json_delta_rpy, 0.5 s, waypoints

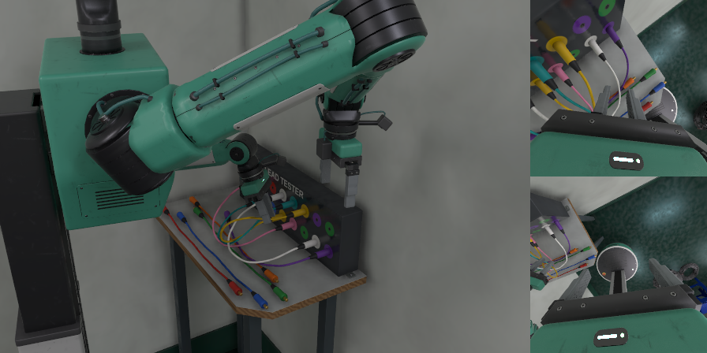R 489 -108 1220, 0 0 -100, 0 -100 0, 110. L 454 240 977, 29 -22 -93, -56 -83 2, 30. Base. Camera 21 -1059 1738, 28 86 -42, 95 -31 0

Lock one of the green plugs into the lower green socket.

{"right": {"position": {"x": 0.0, "y": -0.5, "z": 0.0}}, "left": {"position": {"x": -14.6, "y": -112.3, "z": -79.1}, "rotation": {"roll": -1.2, "pitch": -2.6, "yaw": -34.6}}}
